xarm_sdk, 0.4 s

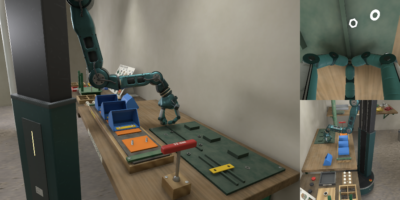R 312 -328 874, 0 0 -100, -33 94 0, 10, tips 0 -14 136, 11 6 136, -11 7 136. Base. Camera -544 -682 1242, 85 45 -26, 48 -88 4
arm.set_servo_cartesian([311.9, -328.3, 873.5, 179.8, 0.0, -160.7])
arm.set_gripper_position(55)
arm.move_thumb(0.0, -13.5, 136.4)
arm.move_index(11.1, 6.4, 135.8)
arm.move_middle(-11.3, 6.5, 135.8)
base.move(0.0, 0.0, 0.0)

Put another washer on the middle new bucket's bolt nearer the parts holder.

arm.set_servo_cartesian([311.1, -320.6, 933.3, 172.5, 14.1, -179.2])
arm.set_gripper_position(0)
arm.move_thumb(0.0, -11.4, 135.1)
arm.move_index(8.8, 5.5, 134.6)
arm.move_middle(-9.8, 5.8, 134.6)
